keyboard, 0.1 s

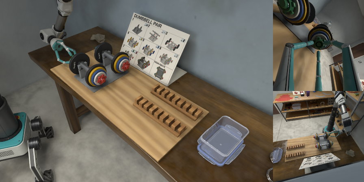R -380 703 1091, 69 14 -71, -64 -35 -68, 41, tips 0 -28 200, 23 14 199, -23 13 200. Base. Camera 797, 0 66 75, 100 0 0

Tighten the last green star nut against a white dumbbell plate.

> k9 q2 j9
